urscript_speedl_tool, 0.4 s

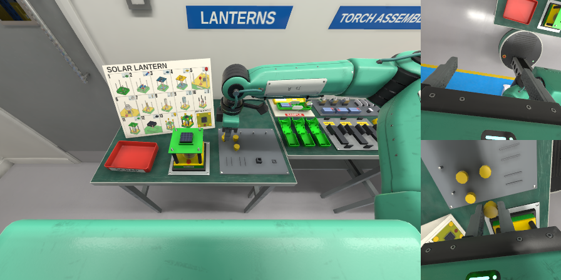R 64 405 344, -1 100 0, -8 0 -100, 23. L -466 -52 179, 0 100 0, 100 0 0, 110. Base. Head 0 52. Camera 513, 0 79 62, 100 0 0

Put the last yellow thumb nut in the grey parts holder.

speedl(in_tool([0.002, 0.001, 0.145, 0.00, 0.01, 1.07]), a=5) # right
rq_move(255) # right
speedl(in_tool([0.000, 0.000, 0.000, 0.00, 0.00, 0.00]), a=5) # left
rq_move(0) # left
set_base([0.000, 0.000, 0.000])
set_head([0.00, 0.00])
